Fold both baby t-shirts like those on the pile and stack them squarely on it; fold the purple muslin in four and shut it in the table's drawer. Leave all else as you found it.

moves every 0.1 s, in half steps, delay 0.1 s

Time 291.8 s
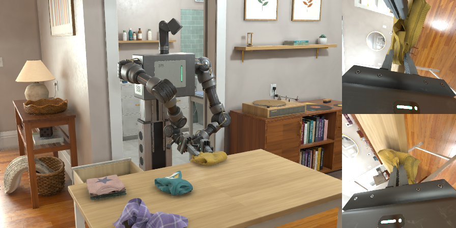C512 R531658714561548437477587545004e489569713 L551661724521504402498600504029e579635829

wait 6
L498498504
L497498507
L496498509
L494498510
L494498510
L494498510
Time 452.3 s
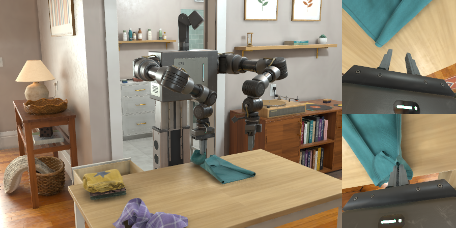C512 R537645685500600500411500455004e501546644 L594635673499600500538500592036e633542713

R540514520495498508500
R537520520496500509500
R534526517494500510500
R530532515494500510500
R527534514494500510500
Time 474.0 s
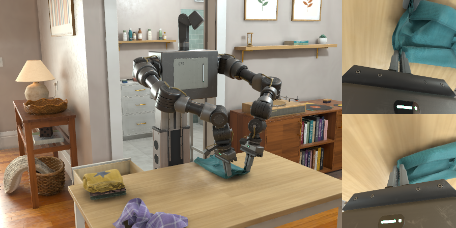C512 R562656645519598512455497589005e492567644 L586656657479597492454497589005e627566713

R488454526492500495500 L488452526492500495500
R485454530493500497500 L485456530493500497500
R483456531493500497500 L483458531493500497500
R483460534493500497500 L483460534493500497500
R482462536493500497500 L482462536493500497500
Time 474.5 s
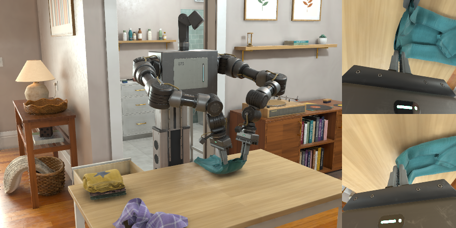C512 R558644652522597505455506589004e483562640 L582644665483597484454506589005e635561718

R480466540493500497500 L481466539493500497500
R480470540493500497500e489480493 L480470540493500497500
R479476543493498497500e496474493 L478476541493502497500e505480501
R477480544493500497500e499466494 L477480544493500497500e505472497
R477484547492500495500e502472496 L477482547492500495500e500468493
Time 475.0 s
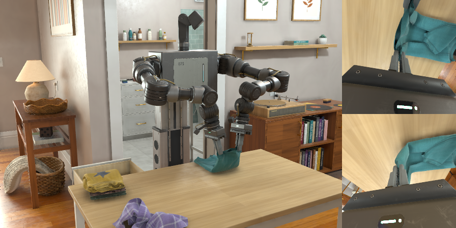C512 R553637661525597500455512589004e481558639 L578637673485597479454512588005e638558719

R478486548492500495500e510472497 L476484549492500495500e496478493
R476488549492500495500e516472500 L476488549492500495500e491482489
R477490547491500496500e523478503 L475492548492500495500e487480482
R477496547491500496500e527490507 L477498547491502496500e476474479
R478502546488500496500e540486509 L477502547490500494500e467470468
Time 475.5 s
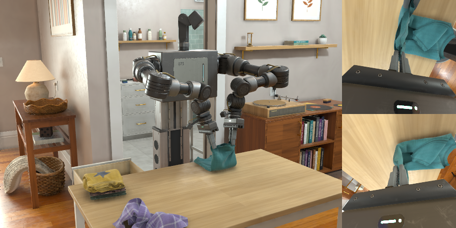C512 R547633672529595493456520588004e484551638 L572633685489595472455520587005e637552717

R478508548488500496500e557478513 L477508547489500493500e453474460
R477510547488498496500e569474522 L477510547489500493500e443484459
R479512543490500494500e574474526 L479512543490500494500e439486460
R482514536491500496500e577476531 L482512536492500495500e433482461
R486512527493500497500e564480529 L488512526493500497500e445488470
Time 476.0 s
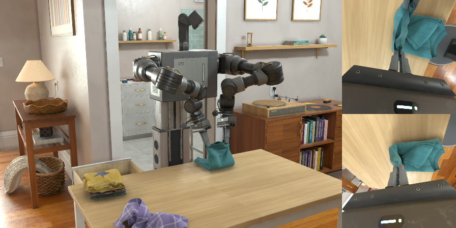C512 R542635683533593484457530585004e497547642 L566635696494593463456530585005e625547708

R490508515495500499500e548484522 L491508517496500498500
R497502507497500499500e525490511
Re510496506
hold
R500500500
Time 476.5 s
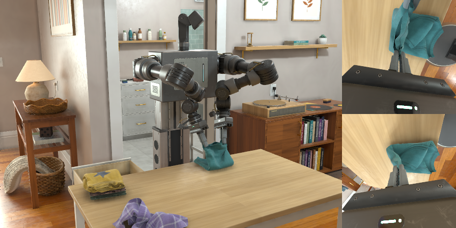C512 R540637687535592481458534584004e507544647 L564637700495592460457534584005e617546703

hold
L500500500
R501500497 B499500500
L502500496 B498500500
R501500495 L504500495 B497500500
R503500493 L503500493 B496500500
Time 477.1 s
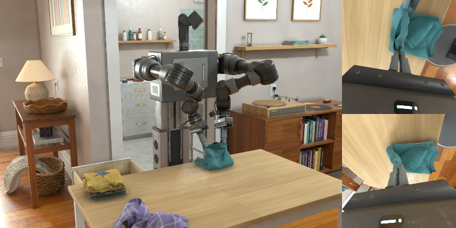C512 R540637687535592481457534584004e506544647 L564637700495592461457534584005e617546704

R506500490 L505500492 B495500500
R506500490 L504500488 B494500500
R506500487 L506500487 B493500500
R508500486 L508500486 B492500500
R509498483 L510500485 B491500500
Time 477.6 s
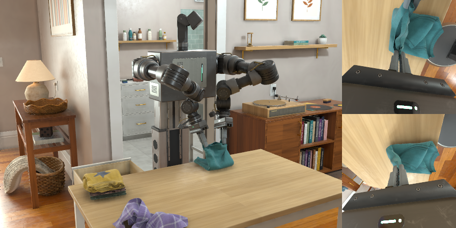C512 R540637687535592481457534584004e502544648 L564637700495592461457534584005e619546708

R509498483 L508500482 B490500500
R509500480 L509500480 B490500500
R510500478 L511498479 B489500500
R512500477 L512500477 B488500501
R513500476 L511500475 B487500501
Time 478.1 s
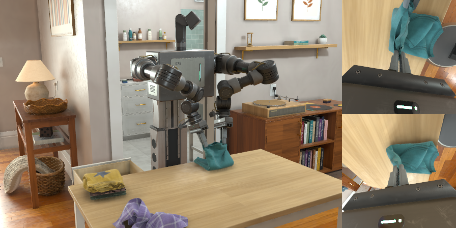C512 R540637687535592481457534584004e494544650 L564637700495592461457534584005e622546716

R512500474 L511500475 B486500500
R512498474 L513498476 B486500500
R513498471499500498500 L516500472 B485500500
R516498472 L515498470 B485500500
R517500469 L517500469 B484500500
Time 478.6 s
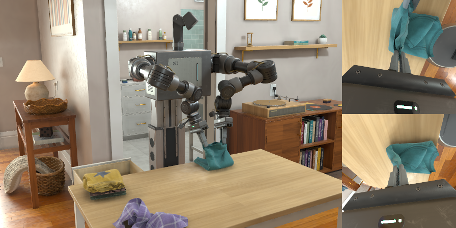C512 R540637688535592481457534584004e485545654 L564637700495592461457534584005e623547726

R517500469e486494497 L515498470 B484500500
R514500468 L515500470 B484500500
R516498467 L516500467 B483500500
R516500467 L516500467 B483500501
R516500467 L516498467 B483500501
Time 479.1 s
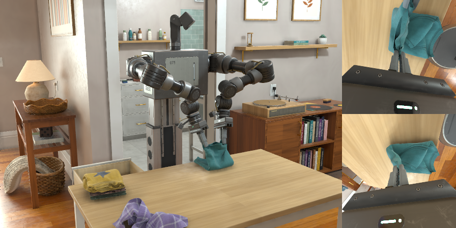C512 R540637688535592481457534584004e477544661 L564637700495592461457534584005e623547736

R517500466 L517498466e508494505 B482500500
R517498466 L519500465e505494504 B482500500
R516498467 L517498466e505498504 B483500500
R517498466 L517500466498500501500e506500506 B483500500
R519500465 L517500466 B482500500
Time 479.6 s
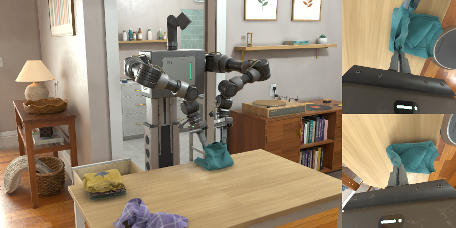C512 R540637688535592481457534584004e470544670 L564637700495592460457534583005e620547748

R517500466 L518500468 B482500500
R516500467 L516498467 B483500501
R514498468 L514498468 B483500501
R517500469 L514500468 B484500500
R517500469 L517500469 B484500500
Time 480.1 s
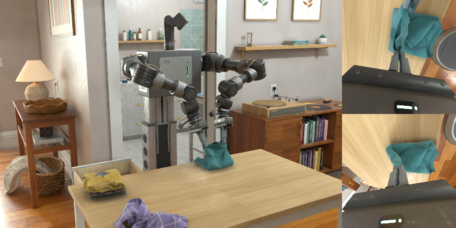C512 R540637688535592481457534584004e466545677 L564637701495592460456534583005e617547755

R515500470 L515500470 B485500500
R513500471 L515500470 B485500500
R514498473 L512498474 B485500500
R514498473e509496504 L512500474 B486500500
R513498476e508494502 L513500476 B487500500
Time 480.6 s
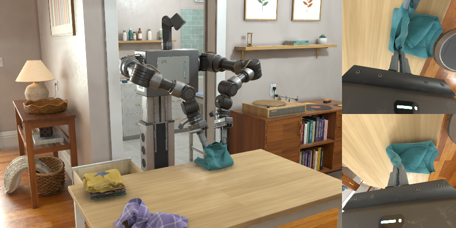C512 R540637688535592481457534584004e463545684 L564637701495592460456534583005e613547762

R512500477e509496504 L513500476 B488500500
R512502477 L512498477 B488500500
R510500478 L510498478 B489500501
R509500480 L509500480 B489500501
R509498483 L509500483 B490500500
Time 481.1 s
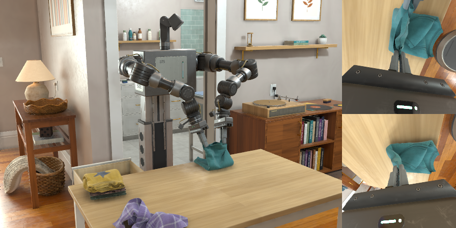C512 R540637688535592481457534584004e462544690 L564637701495592460456534583005e608547767

R510500485 L510500485 B492500500
R508500486 L508500486 B493500500
R505500485 L506500487e495494496 B494500500
R504500488 L504500488e495494496 B494500500
R504498491 L504498491 B495500500
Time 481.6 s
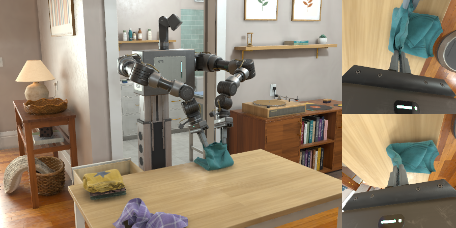C512 R540637688535592481457534584004e461545695 L565637701495592460456534583005e605547770

R503500493 L503500493 B496500500
L502500496
R502500496 L502500496 B499500500
hold
hold
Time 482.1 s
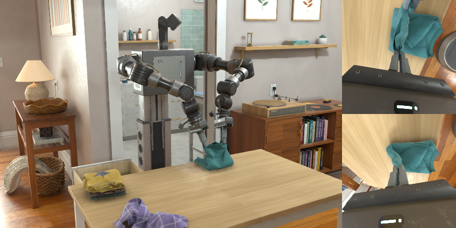C512 R540637688535592481457534584004e461545696 L565637701495592460456534583005e604547771

hold
hold
R498502504497500499500 L498502504497500499500
R495504508496500498500 L495504508496500498500
R490508515492500495500 L492508514491500496500
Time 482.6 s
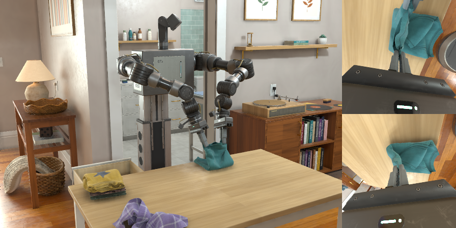C512 R540637688536591480457535583004e461545696 L564637701496591459456535583005e604547771

R488512523489500493500 L489510521488502496500
R487518529485500490500 L486518527484502493500
R485520530482498490500 L485522530482502492500
R484522528481498488500 L482526529480500491500
R486524527481500488500 L485524525480500491500
